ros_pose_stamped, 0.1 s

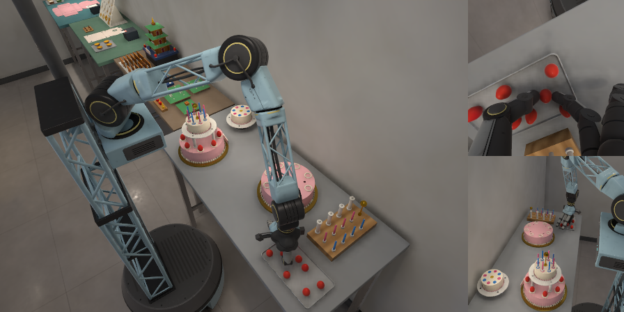R 391 -562 35, 2 4 -100, 42 91 4, 22, tips 0 -24 176, 30 122 159, 0 21 178, -30 122 159. Camera 21 -992 1075, 32 65 -69, 86 -50 -8
pose: {position: {x: 0.3909, y: -0.5623, z: 0.0348}, orientation: {x: 0.214, y: 0.977, z: 0.020, w: 0.005}}
gripper: {position: 0.0216}
thumb: {thumb_x: 0.0000, thumb_y: -0.0240, thumb_z: 0.1758}
index: {index_x: 0.0303, index_y: 0.1221, index_z: 0.1594}
middle: {middle_x: 0.0000, middle_y: 0.0209, middle_z: 0.1785}
ring: {ring_x: -0.0303, ring_y: 0.1221, ring_z: 0.1594}

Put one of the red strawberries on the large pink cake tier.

pose: {position: {x: 0.3909, y: -0.5623, z: 0.0347}, orientation: {x: 0.214, y: 0.977, z: 0.020, w: 0.005}}
gripper: {position: 0.0063}
thumb: {thumb_x: 0.0000, thumb_y: -0.0225, thumb_z: 0.1762}
index: {index_x: 0.0303, index_y: 0.1240, index_z: 0.1576}
middle: {middle_x: 0.0000, middle_y: 0.0181, middle_z: 0.1782}
ring: {ring_x: -0.0303, ring_y: 0.1240, ring_z: 0.1576}
